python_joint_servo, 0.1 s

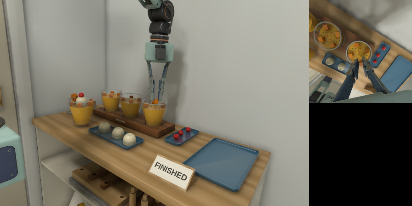R joints -1 32 -5 91 3 57 -50, 562 -19 148, 0 0 -100, 71 -70 0, 15. Torso joints 409. Base. Camera -2 -445 298, 77 59 -25, 62 -78 6
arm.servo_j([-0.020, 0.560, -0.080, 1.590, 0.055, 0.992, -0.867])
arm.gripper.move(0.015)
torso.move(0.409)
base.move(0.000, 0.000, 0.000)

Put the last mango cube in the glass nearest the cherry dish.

arm.servo_j([-0.018, 0.581, -0.077, 1.603, 0.056, 0.956, -0.868])
arm.gripper.move(0.013)
